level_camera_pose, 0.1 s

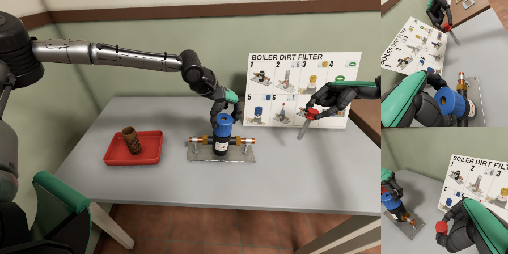R 355 311 392, -59 80 -14, -22 0 97, 10, tips 15 29 124, 15 64 125, 7 45 62, -10 43 56, -22 42 51. L 94 347 405, 0 100 0, -91 0 -41, 51, tips 15 -12 125, 25 -77 126, 6 -78 126, -10 -42 56, -22 -42 51. Base. Head 27 38. Camera 504, -3 67 74, 100 4 0
R589578348441580486478500597010t500500500i500500500m500500500r500500500l500500500 L524587351500600500409500459051t500500500i500500500m500500500r500500500l500500500 B500500500 E500500

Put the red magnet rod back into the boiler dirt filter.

R588578348441580486478500597000t501512497i502488497r500499500l501500500 L523587352501600500400501491036t501454485i496527493m499525491r500501501
